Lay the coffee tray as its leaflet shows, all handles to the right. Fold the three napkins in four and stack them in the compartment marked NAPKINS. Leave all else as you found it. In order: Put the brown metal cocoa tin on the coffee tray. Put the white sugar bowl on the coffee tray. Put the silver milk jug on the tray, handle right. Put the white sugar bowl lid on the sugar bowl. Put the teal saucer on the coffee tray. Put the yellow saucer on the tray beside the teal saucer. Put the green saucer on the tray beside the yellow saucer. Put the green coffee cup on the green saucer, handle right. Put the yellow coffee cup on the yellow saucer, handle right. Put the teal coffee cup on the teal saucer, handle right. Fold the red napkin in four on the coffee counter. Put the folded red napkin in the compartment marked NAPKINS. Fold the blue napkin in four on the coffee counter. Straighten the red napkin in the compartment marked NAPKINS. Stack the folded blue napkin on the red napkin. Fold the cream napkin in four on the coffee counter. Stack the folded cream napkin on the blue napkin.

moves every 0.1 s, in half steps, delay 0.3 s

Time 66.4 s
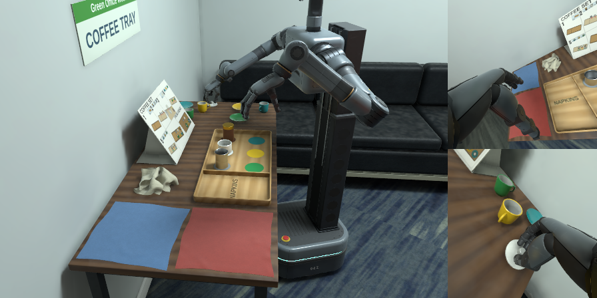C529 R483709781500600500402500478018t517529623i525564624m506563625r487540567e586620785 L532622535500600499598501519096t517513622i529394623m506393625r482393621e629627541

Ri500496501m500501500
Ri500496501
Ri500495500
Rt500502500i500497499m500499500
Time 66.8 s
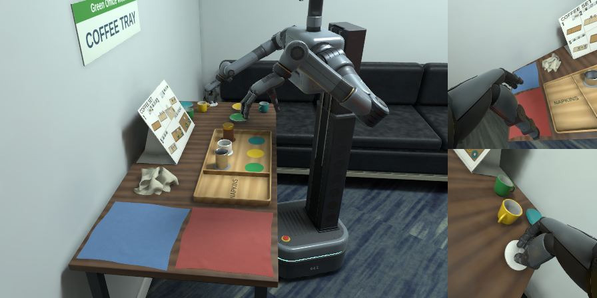C529 R483709781500600500402500478012t517531624i525560624m506560625r487540567e586620785 L532622535500600499598501519096t517513622i529394623m506393625r482393621e629627541

Rt500507498i500496498m500497498r500500499
Rt501512497i500495498m500495498r500500497
R500498500t501509498
R500490500m500497499r500500497
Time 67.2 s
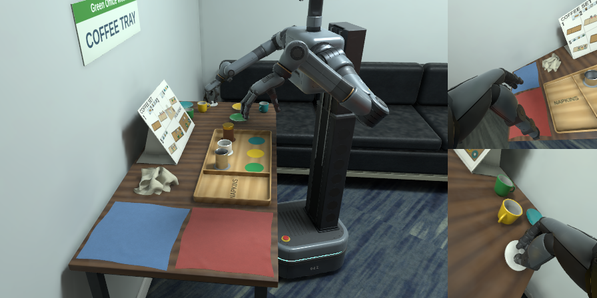C529 R483709781500600500402500478012t517530624i524556625m506561625r487540567e586620785 L532622535500600499598501519096t517513622i529394623m506393625r482393621e629627541

R498482500r500500497
R498476500r500500497
R500474500
R502476500r500500497
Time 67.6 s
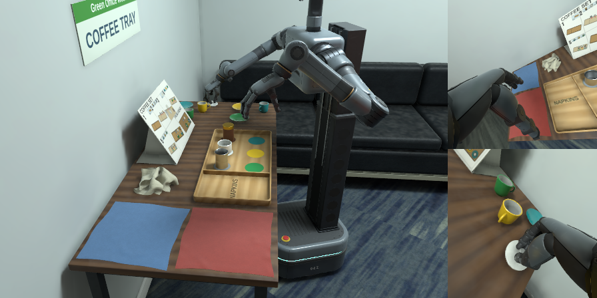C529 R483709781500600500402500478009t517532623i524555625m506560624r487540563e586620785 L532622535500600499598500519096t517513622i529394623m506393625r482393621e629627541

R500478500
hold
Rr500501498
R500500500
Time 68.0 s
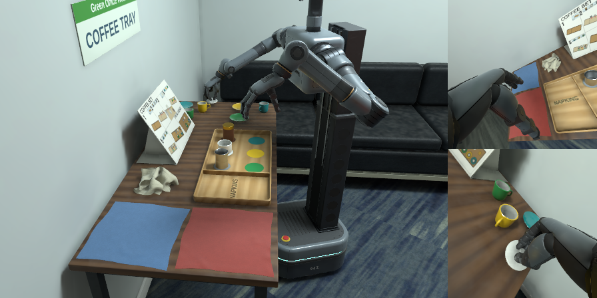C529 R483703781500600500402500478009t517532623i524555625m506560624r487540560e587616786 L532622535500600499598500519096t517513622i529394623m506393625r482393621e629627541

hold
R500496500r500501499
R500484500
R500470500
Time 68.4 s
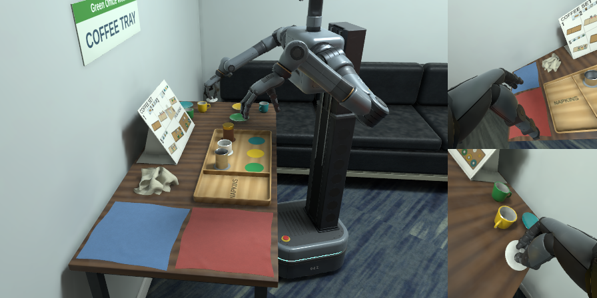C529 R483702781500600500402500478009t517532623i524555625m506560624r487541557e587615787 L532622535500600499598500519096t517513622i529394623m506393625r482393621e629627541

R500454500
R500442498
R501432496
R503426487t501509497m500496498r500501500
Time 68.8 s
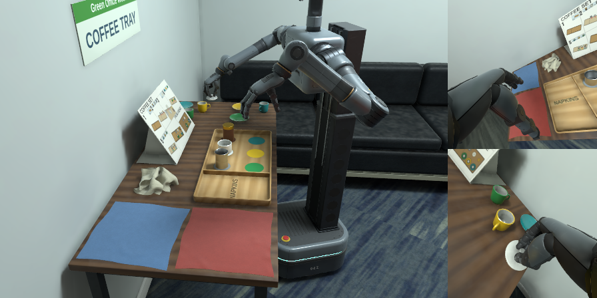C529 R483697781500600500402500478009t517532623i524555625m506560624r487542557e587613787 L532622535500600499598500519096t517513622i529394623m506393625r482393621e629627541

R505432464500498500500t501510497
R506448441500496500500t501511497i500495498m500495498
R509470425500494500500i500494498
R510488414500492500500e498492500
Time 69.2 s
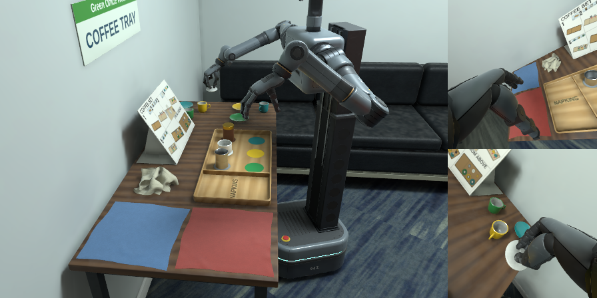C529 R484682778500600500402500478008t517533623i524555625m506560624r486542556e591606788 L532622535500600499598500519096t517513622i529394623m506393625r482393621e629627541

R510498412500492500500
R510500412500492500500
R510500412498492500500
R510500412498492500500
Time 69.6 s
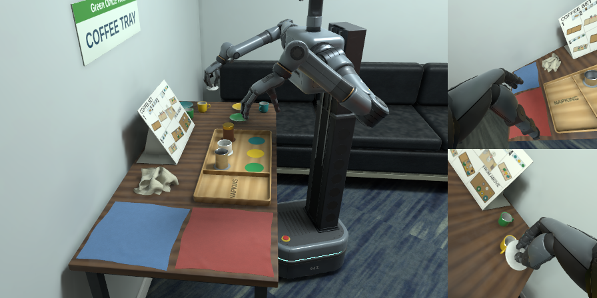C529 R486677761500600500404500473008t517533623i524555625m506560624r486543556e593604788 L532622535500600499598500519096t517513622i529394623m506393625r482393621e629627541

R510500414500494500500
R510498412500494500500t501509497i500496498
R510498412500492500500t501510497i500495498
R510500412498492500500
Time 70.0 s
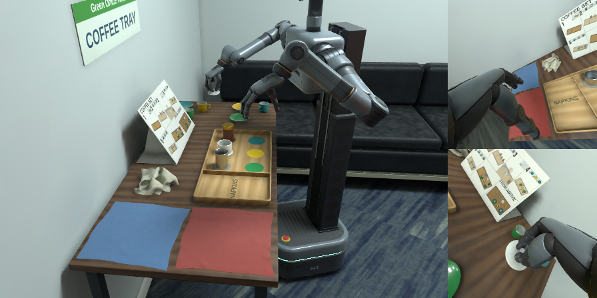C529 R488677742500600500405500468008t517533623i524555625m506560624r486543556e590606788 L532622535500600499598501519096t517513622i529394623m506393625r482393621e629627541

R510500412498492500500
R510498414500492500500
R512498412500492500500
R512500412498492500500
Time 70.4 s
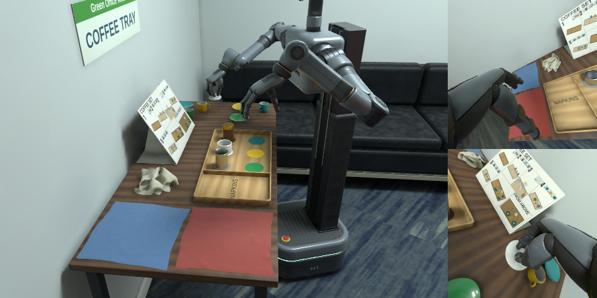C529 R490677722500600500407500463008t517533623i524555624m506560624r486543556e583608787 L532622535500600499598501519096t517513622i529394623m506393625r482393621e629627541

R510500412498492500500
R510498412500492500500
R512498412500494500500
R512498412498494498500
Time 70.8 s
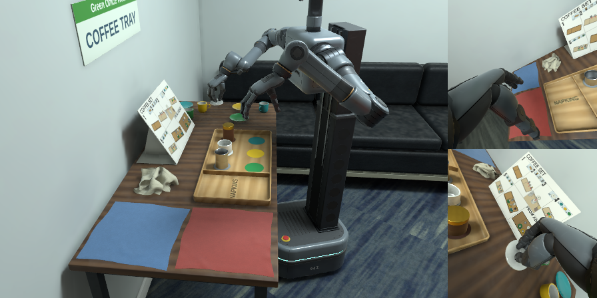C529 R493677703500600500409500457008t517533623i524555624m506560624r486543556e572616785 L532622535500600499598501519096t517513622i529394623m506393625r482393621e629627541

R510498412498492498500
R510500414500492500500
R512500414500492500500
R512498414500492500500
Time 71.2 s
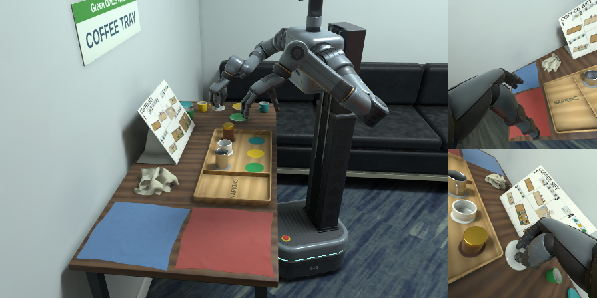C529 R495677684500600500412500453008t517533623i524555624m506560624r486543556e561631777 L532622535500600499598500519096t517513622i529394623m506393625r482393621e629627541

R510498412498492500500
R510498412498494500500
R512498414500494500500
R512498414500492500500e456518428
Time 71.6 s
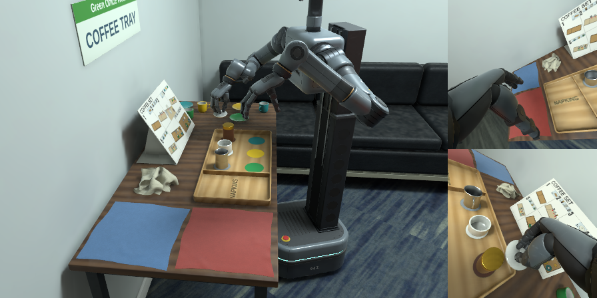C529 R498677664500600501415500448008t517533623i524555624m506560624r486543556e549643763 L532622535500600499598500519096t517513622i529394623m506393625r482393621e629627541

R510498414498492500500e460512429
R511502416498492500500
R511514424500494500500
R508528439500496500500
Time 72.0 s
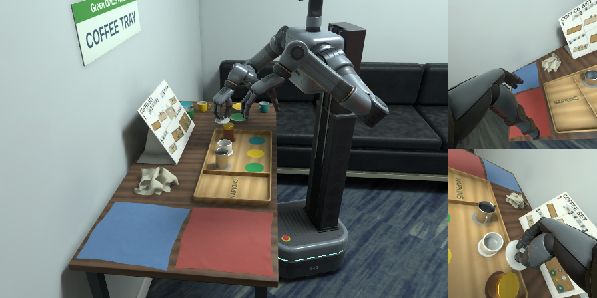C529 R500677645500600501418500443008t517533623i524555624m506560624r486543556e539649747 L532622535500600499598500519096t517513622i529394623m506393625r482393621e629627541

R505540466
R502546489498498500500
R500538500
R500526502
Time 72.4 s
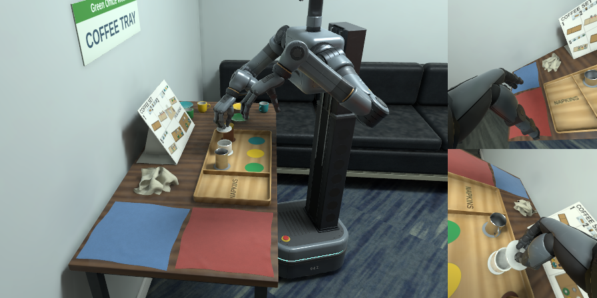C529 R502681630500600501420501440008t517533623i524555624m506560624r486543556e534652733 L532622534500600499598500519096t517513622i529394623m506393625r482393621e629627541

R500512502
hold
hold
hold
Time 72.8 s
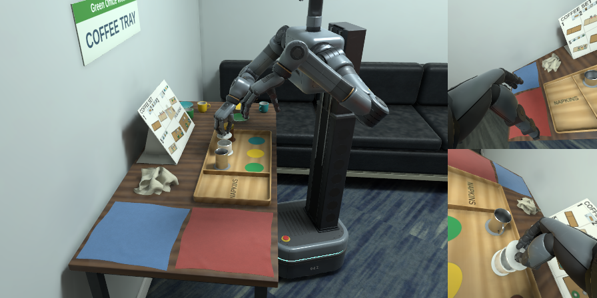C529 R502688629500600500420500439008t517533623i524555624m506560624r486543556e537654732 L532622535500600499598501519096t517513622i529394623m506393625r482393621e629627541

R502508500
R504518499
R504522499
R502518500
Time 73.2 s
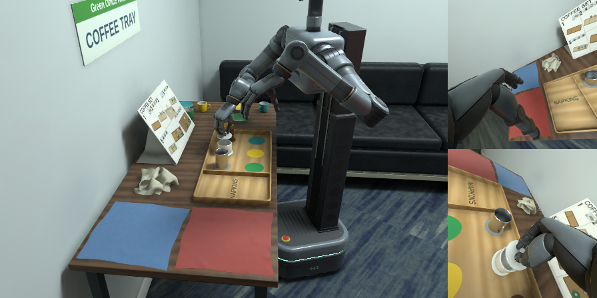C529 R502689629500600500420500440008t517533623i524555624m506560624r486543556e537654733 L532622535500600499598500519096t517513622i529394623m506393625r482393621e629627541

R500510500
hold
hold
hold
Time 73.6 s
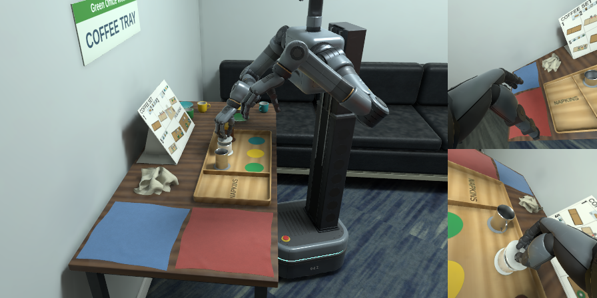C529 R502693629500600500420500440008t517533623i524555624m506560624r486543556e538656733 L532622535500600499598500519096t517513622i529394623m506393625r482393621e629627541

R502502500
hold
R500504500
R498504500
R500504500
R500504500
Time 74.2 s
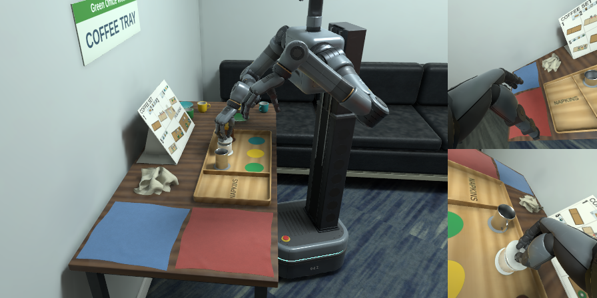C529 R503694629500600500420500440008t517533623i524555624m506560624r486543556e539656733 L532622535500600499598500519096t517513622i529394623m506393625r482393621e629627541

R500504502
R500504502
R500504500
R500504500
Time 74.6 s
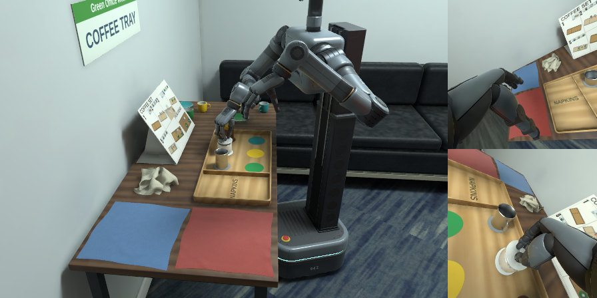C529 R502695629500600500420500439008t517533623i524555624m506560624r486543556e539656733 L532622535500600499598500519096t517513622i529394623m506393625r482393621e629627541

R500504500
R500504500
R500504500
R500504502
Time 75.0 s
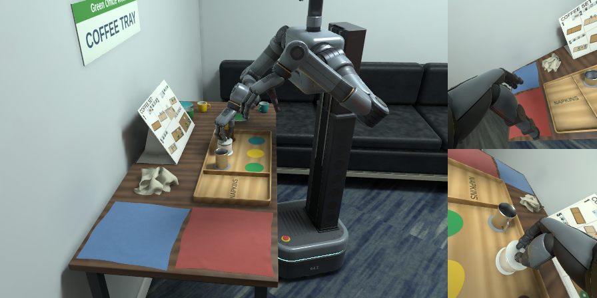C529 R502696629500600500420500439008t517533623i524555624m506560624r486543556e539656733 L532622535500600499598500519096t517513622i529394623m506393625r482393621e629627541

R502504502
R502504500t502511497i500496499m500494498
R500504500
R500504500
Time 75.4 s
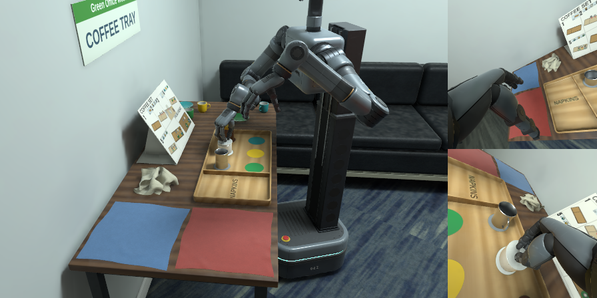C529 R502696629500600500420500440008t517533623i524555624m506560624r486543556e539656733 L532622535500600499598500519096t517513622i529394623m506393625r482393621e629627541

R500504500
Re496496501
R500502500
hold
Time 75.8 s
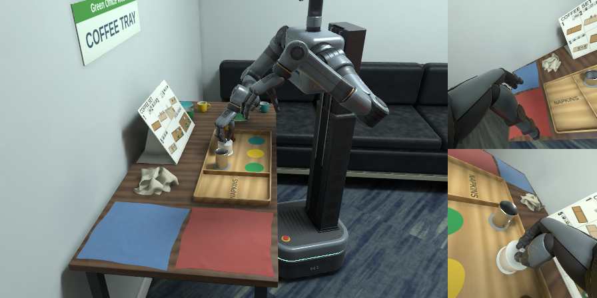C529 R502697629500600500420500439008t518534623i524556625m506560625r486543556e540657733 L532622535500600499598500519096t517513622i529394623m506393625r482393621e629627541

hold
R500500500
hold
hold
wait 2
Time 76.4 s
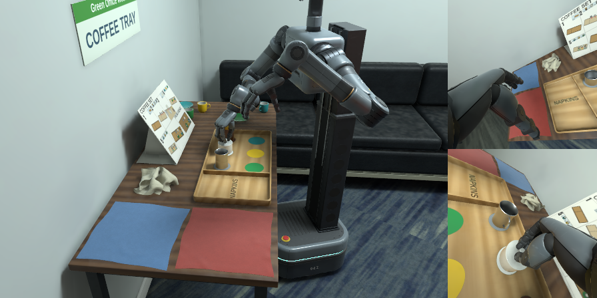C529 R502698629500600500420500439008t518533623i524556625m506560624r486543556e539656733 L532622535500600499598501519096t517513622i529394623m506393625r482393621e629627541

hold
Rt500505499i500498499m500497499
Rt500499500i500499500m500499500
Ri500501500m500501500
Rt500499500i500502500m500502500
Rt500499500i500503500m500503500
Rt500498500i500504500m500503500
Rt500492500i501513500m500509500r500499504
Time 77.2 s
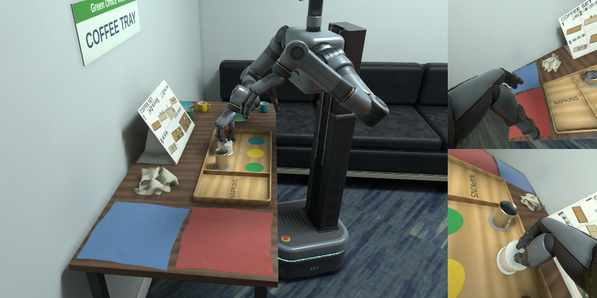C529 R502698629500600500420500440010t518531624i524556625m506560625r486543556e539656733 L532622535500600499598501519096t517513622i529394623m506393625r482393621e629627541

Rr500499505
Rt499495500m500505500r500499505
Rr500499505
Rr500499505
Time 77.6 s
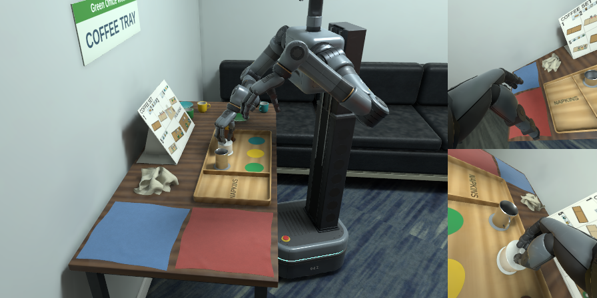C529 R502698629500600500420500439018t518528624i525562625m506565625r486543557e539656733 L532622535500600499598501519096t517513622i529394623m506393625r482393621e629627541

Rr500499504
hold
hold
R500486500t500495500i500505500m500505500
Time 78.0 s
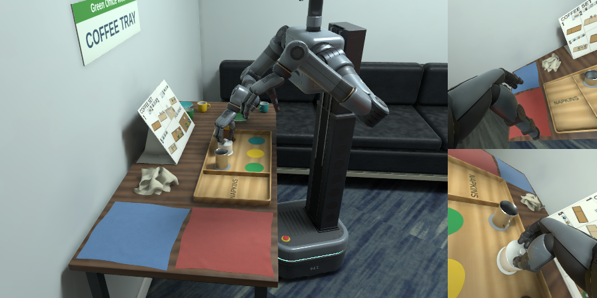C529 R502698629500600500420500439030t517523624i526570625m506570625r487541564e539656733 L532622535500600499598501519096t517513622i529394623m506393625r482393621e629627541

R500470502t500489500i501510500m500511500
R500456502t500484500i501515500m500516500
R498446502t500483500i502517500m500517500
R497434507t500482500i502517500m500517500
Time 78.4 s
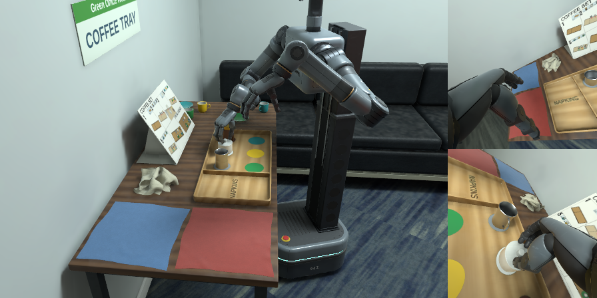C529 R502696629500600500420500440035t517521624i526573625m506573625r487540566e539656733 L532622535500600499598500519096t517513622i529394623m506393625r482393621e629627541

R492428520t500483499i501514500m500517499
R480444551500506500500t500484498i501514499m500516500
R469468578500510500500i501509498m500510500e507478562
R464488593500510500500
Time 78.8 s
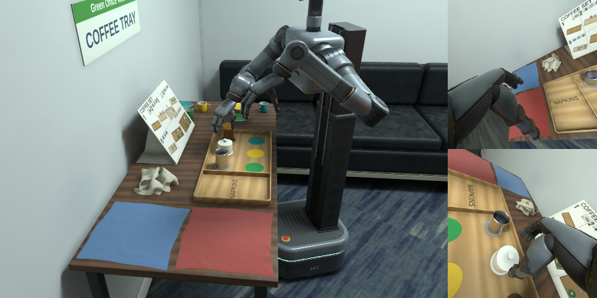C529 R502683630500600500420500439078t517499624i528595625m506594625r487540566e536654733 L532622534500600499598500519096t517513622i529394623m506393625r482393621e629627541

R461496596500510500500
R461500596500510500500
R463502596502510500500
R463500596502512500500
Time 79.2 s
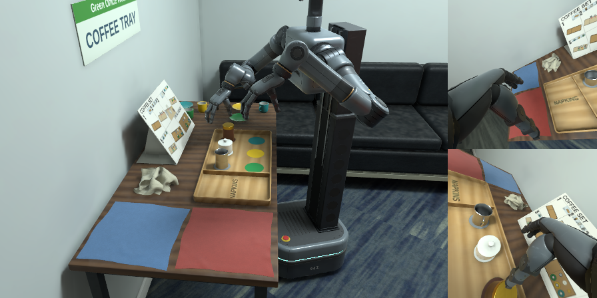C529 R495676648500600500417499445096t516487622i529606623m506607625r487540566e538649745 L532622535500600499598500519096t517513622i529394623m506393625r482393621e629627541

R463500596500512500500e536460562
R463500596500510500500
R461500596500510500500
R461500596500510500500
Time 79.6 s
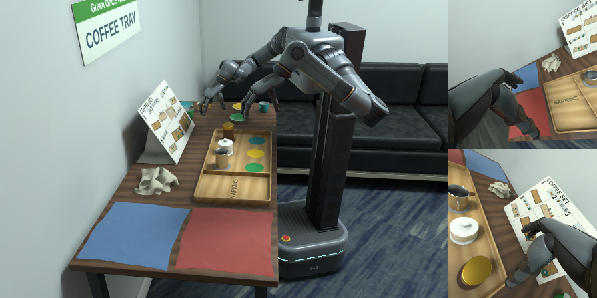C529 R487676669500600500412500452096t516487622i529606623m506607625r487540566e546644760 L532622534500600499598501519096t517513622i529394623m506393625r482393621e629627541

R463500596500510500500
R463502596502510500500
R461502596502510500500
R461500596500510500500
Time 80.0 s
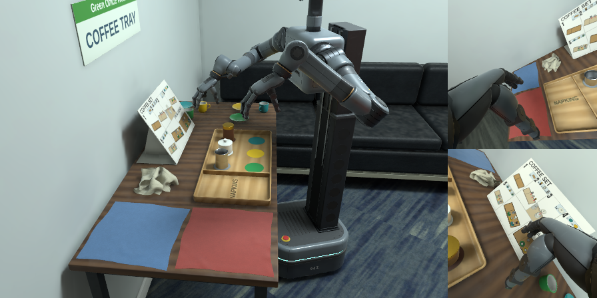C529 R478676690500600499409500459096t516487622i529606623m506607625r487540566e554634772 L532622535500600499598500519096t517513622i529394623m506393625r482393621e629627541

R463500596500510500500e521456524
R463500596500512502500e518460519
R463500596500512502500
R463500596502510500500
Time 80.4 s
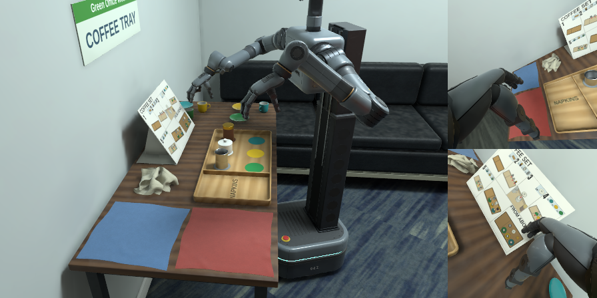C529 R470676711500600499406500466096t516487622i529606623m506607625r487540566e561625779 L532622535500600499598500519096t517513622i529394623m506393625r482393621e629627541

R463500596502510500500
R461500596500510500500
R463502594500510500500
R463500594500510500500
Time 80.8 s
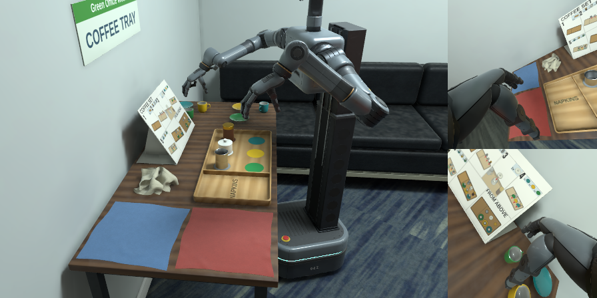C529 R462676733500600500404500473096t516487622i529606623m506607625r487540566e564617783 L532622535500600499598501519096t517513622i529394623m506393625r482393621e629627541

R463500596502510500500
R463504594502510500500
R464512589500510500500
R467528574500508502500
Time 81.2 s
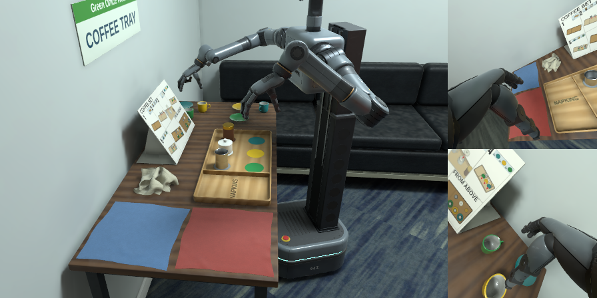C529 R453676754500600499402500481096t516487622i529606623m506607625r487540566e563614783 L532622535500600499598501519096t517513622i529394623m506393625r482393621e629627541

R471544555
R479552535
R484548522
R488538513
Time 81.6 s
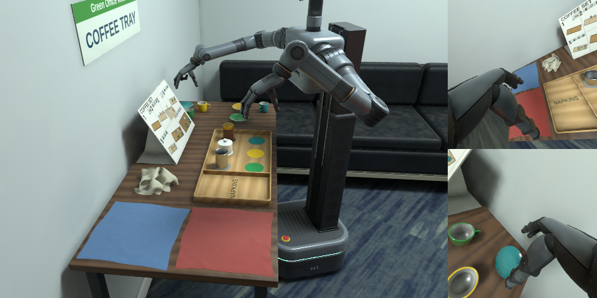C529 R446681772500600499401500487096t516487622i529606623m506607625r487540566e559617781 L532622535500600499598501519096t517513622i529394623m506393625r482393621e629627541

R493526508
R497514505
hold
hold
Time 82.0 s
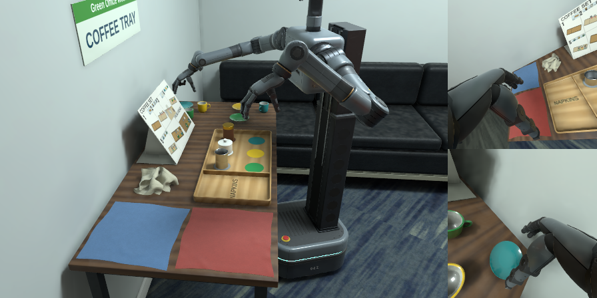C529 R442690777500600500401500487096t516487622i529606623m506607625r487540566e554624777 L532622535500600499598501519096t517513622i529394623m506393625r482393621e629627541

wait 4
Rt500498499i500503499m500501499r500500501
Rt500491496i501511495m500507496r500500510
Rt500483490i502515491m500512492r499518537
Rt501481488i502519486m500519487r495561545
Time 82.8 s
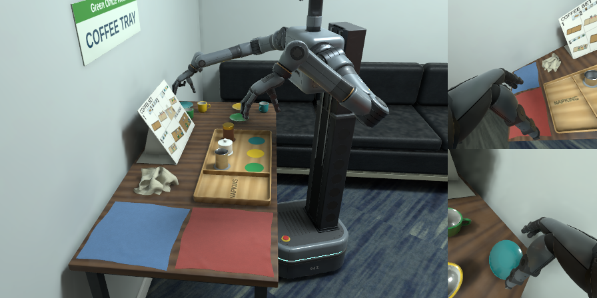C529 R442691777499600500401499487096t516487622i529606623m506607625r487540566e553625776 L532622535500600499598500519096t517513622i529394623m506393625r482393621e629627541

Rt501486490i501512490m500514490r493579528
Rt500487491i501509492m500512491r494571500
hold
Rr498515492
